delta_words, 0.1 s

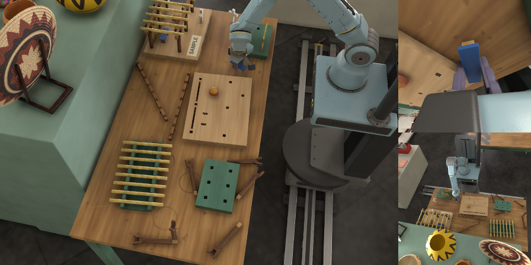R 158 1249 1110, 0 100 0, 70 0 72, 25. Base. Camera 1294, 0 85 53, 100 0 0

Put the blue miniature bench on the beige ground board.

R left 15 up 28 near 26 cw 6 close 24 B500500500
